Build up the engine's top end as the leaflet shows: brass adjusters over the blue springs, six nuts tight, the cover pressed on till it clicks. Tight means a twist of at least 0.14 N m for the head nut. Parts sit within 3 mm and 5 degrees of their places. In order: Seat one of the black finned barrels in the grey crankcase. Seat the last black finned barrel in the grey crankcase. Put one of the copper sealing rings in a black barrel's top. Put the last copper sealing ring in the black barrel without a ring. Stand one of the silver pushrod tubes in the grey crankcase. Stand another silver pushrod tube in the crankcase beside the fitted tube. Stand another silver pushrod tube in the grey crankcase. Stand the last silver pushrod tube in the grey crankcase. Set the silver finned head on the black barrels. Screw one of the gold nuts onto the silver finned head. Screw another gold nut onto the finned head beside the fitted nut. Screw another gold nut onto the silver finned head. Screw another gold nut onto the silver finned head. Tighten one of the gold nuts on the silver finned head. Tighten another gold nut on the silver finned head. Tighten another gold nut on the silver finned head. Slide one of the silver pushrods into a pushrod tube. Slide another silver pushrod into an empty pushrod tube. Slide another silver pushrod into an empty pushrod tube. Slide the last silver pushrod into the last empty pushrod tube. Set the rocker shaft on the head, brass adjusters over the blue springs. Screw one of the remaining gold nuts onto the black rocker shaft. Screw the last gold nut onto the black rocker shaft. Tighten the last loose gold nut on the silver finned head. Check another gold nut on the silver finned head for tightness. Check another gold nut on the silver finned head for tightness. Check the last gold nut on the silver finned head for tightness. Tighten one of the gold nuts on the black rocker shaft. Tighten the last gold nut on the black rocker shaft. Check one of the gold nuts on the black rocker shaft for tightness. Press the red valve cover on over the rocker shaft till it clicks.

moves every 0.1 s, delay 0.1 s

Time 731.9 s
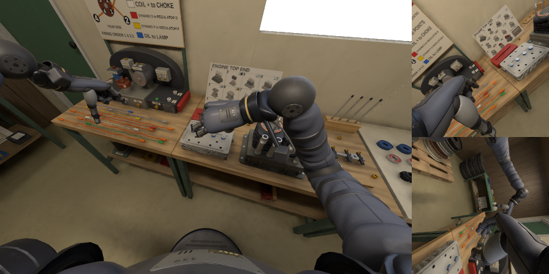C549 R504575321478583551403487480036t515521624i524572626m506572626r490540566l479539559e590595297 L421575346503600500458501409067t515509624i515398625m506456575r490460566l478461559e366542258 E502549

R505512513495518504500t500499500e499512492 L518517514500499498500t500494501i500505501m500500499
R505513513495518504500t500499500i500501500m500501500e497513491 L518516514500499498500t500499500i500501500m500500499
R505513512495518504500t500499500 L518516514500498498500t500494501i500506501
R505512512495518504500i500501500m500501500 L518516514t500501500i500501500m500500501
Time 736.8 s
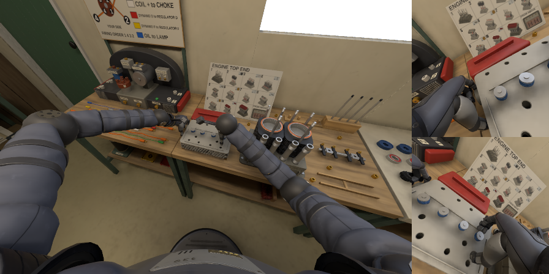C549 R523629360500600500529500596050t514514624i524580625m506579625r490540566l479539559e574612289 L474642384521598499471505404043t515494625i515414626m506456574r490460566l478461560e406562309 E502549

R497502488 L497500488
R496502485m500501500 L496500485
R495502483i499493500 L495501484t500495500i500508501l501500499
R494502481i499490499m500497499 L495500482t501485499i501521500m500500497r500500497l501500498
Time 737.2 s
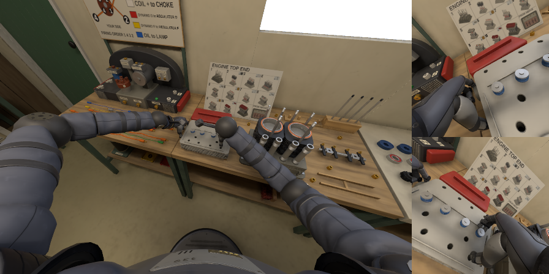C550 R522629356500600501530499596058t514514624i525589625m506584626r490540566l479539559e574613286 L473642379521598499471505404047t515493625i515407625m506456574r490460566l478461560e403562307 E502549

R493503480i498486499m500495499 L495500481t501474497i502532498l501500497
R493502480i498487499m500492499 L495500481t502477496i503532497m500500497r500500497
R494501482i498489500m500493499 L495499483t499515501i500491500m500500503r500500502l500500502
R495501483m501494499e501502496 L497499484t499524502i499479501m500500502r500500502l500500502
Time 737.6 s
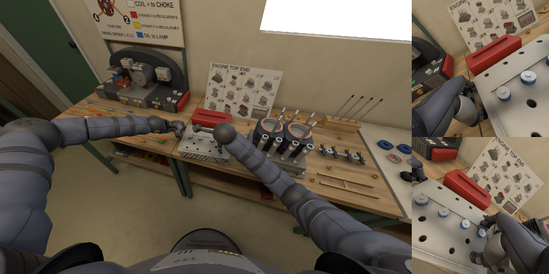C549 R520630349500600500530500596053t514514624i524580625m506583625r490540566l479539559e574615284 L470643373521598499472505404013t516472623i516431625m506456571r490460563l479461557e398563303 E502549

R495500484m501494500 L497499486t499522501i499478500m500500503r500500502
R496500488 L498500491t500507499i500493499m500500501l500500501
Rm501492499 L499499496i500502500
R497501496 Lt500499500i500505500
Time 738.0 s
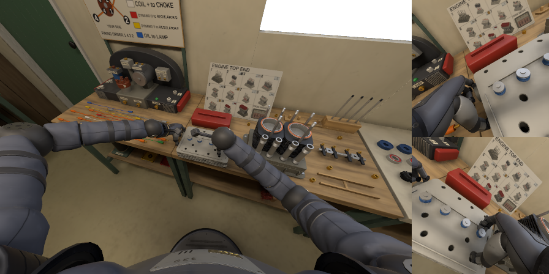C549 R519630345500600500530500595053t514514624i524581625m506582626r490540566l479539559e574616283 L470643368521598499471505404047t515494624i515409625m506457574r490460566l479461559e394564300 E502549

Ri499492499 Li500505500
Rm501494499 Li500505500
Rm501494499 Lt500499500i500505501
hold
Ri499494500 Li500505501
Ri499495500 L499500498i500506500
R497500495 L499500497
R496500493 L498500495i500506500
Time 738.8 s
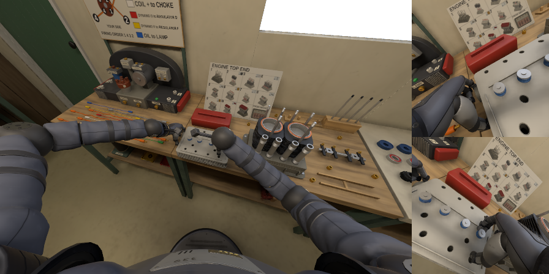C550 R519630345500600500530500595051t514514624i524579626m506580625r490540566l479539559e574616283 L469643368521598499471505404044t515493624i515411625m506457574r490460566l479461560e394564300 E502549

R496500492 L498500494
R496500492i499495499m502494499 L498500494
L498500495i501506500
hold
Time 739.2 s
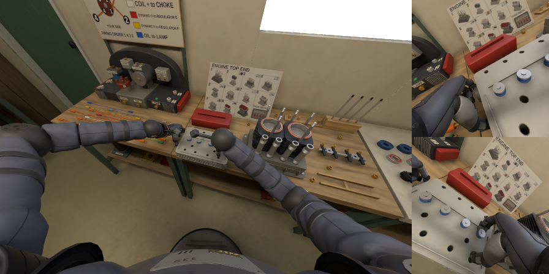C550 R518630343500600500530500595051t515514624i524579626m506580625r490540566l479539559e574616282 L469643367521598499471505404044t515493624i515412625m506457574r490460566l479461560e393564299 E502549

Ri499496500m501494499 Li501506501
Li500505501
Ri499497500
Rm500495499
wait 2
R499491497 L500500498
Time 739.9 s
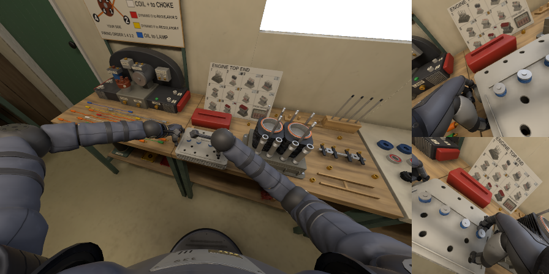C550 R518630343500600500530500596051t515514624i524579625m506580625r490540566l479539559e574617282 L469643367521598499471505404043t515493624i515413626m506457574r490460566l479461560e392564299 E502549

R500482497501499500500t500499500i499499500m501496499
R503482492508496501500 L500500499
R506487485514493502500t501498500i499500499m500498499
R509493481516492503500i500503500m500502500 L501500499
